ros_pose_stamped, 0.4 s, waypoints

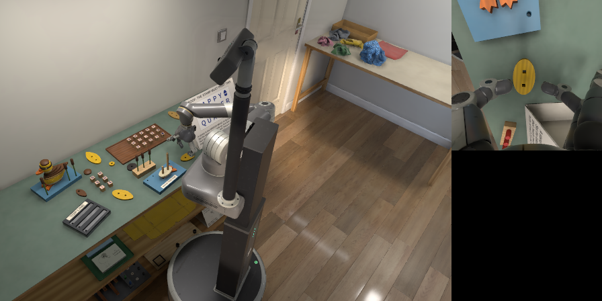R 372 -254 879, 2 -1 -100, 92 -39 3, 49, tips 0 -37 159, 30 122 159, 0 35 161, -30 122 159. Base. Camera -349 1008 2202, 26 -70 -67, -90 -42 8
pose: {position: {x: 0.3717, y: -0.2544, z: 0.8790}, orientation: {x: 0.833, y: 0.553, z: 0.007, w: 0.011}}
gripper: {position: 0.0492}
thumb: {thumb_x: 0.0000, thumb_y: -0.0371, thumb_z: 0.1593}
index: {index_x: 0.0303, index_y: 0.1224, index_z: 0.1591}
middle: {middle_x: 0.0000, middle_y: 0.0354, middle_z: 0.1610}
ring: {ring_x: -0.0303, ring_y: 0.1224, ring_z: 0.1591}
base: {forward: 0.0000, left: 0.0000, turn_left: 0.000}

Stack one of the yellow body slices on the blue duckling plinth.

pose: {position: {x: 0.3675, y: -0.2563, z: 0.8309}, orientation: {x: 0.835, y: 0.550, z: 0.009, w: 0.015}}
gripper: {position: 0.0489}
thumb: {thumb_x: 0.0000, thumb_y: -0.0369, thumb_z: 0.1583}
index: {index_x: 0.0303, index_y: 0.1258, index_z: 0.1557}
middle: {middle_x: 0.0000, middle_y: 0.0355, middle_z: 0.1611}
ring: {ring_x: -0.0303, ring_y: 0.1254, ring_z: 0.1562}
base: {forward: -0.0001, left: 0.0000, turn_left: 0.000}
